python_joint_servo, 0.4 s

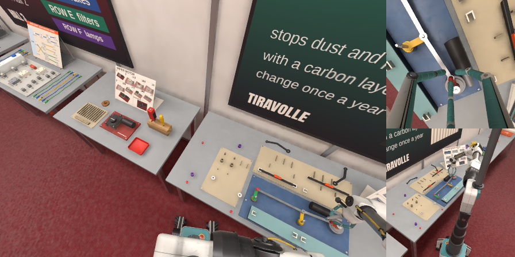R joints 15 101 -58 88 105 -47 62, 262 -756 77, 0 0 -100, 23 -97 0, 28, tips 0 -21 200, 18 10 199, -18 11 200. Torso joints 476. Base. Camera 45 -5 1179, 55 8 -83, 13 -99 -1
arm.servo_j([0.255, 1.764, -1.019, 1.543, 1.840, -0.828, 1.088])
arm.gripper.move(0.028)
arm.move_thumb(0.000, -0.021, 0.200)
arm.move_index(0.018, 0.010, 0.199)
arm.move_middle(-0.018, 0.011, 0.200)
torso.move(0.476)
base.move(0.000, 0.000, 0.000)

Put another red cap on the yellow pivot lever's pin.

arm.servo_j([0.265, 1.800, -1.012, 1.567, 1.860, -0.847, 1.083])
